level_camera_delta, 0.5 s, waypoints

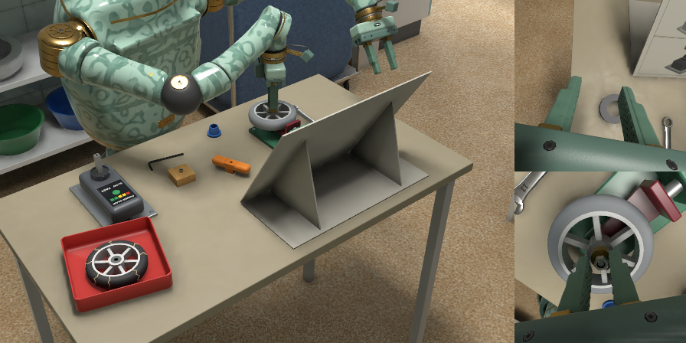R 29 884 1495, 0 100 0, 12 0 -99, 20. L 319 823 1558, 29 77 -57, -89 0 -45, 41. Camera 1799, -1 60 80, 100 1 0

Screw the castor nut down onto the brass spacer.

R500500500500469500480 L500500500
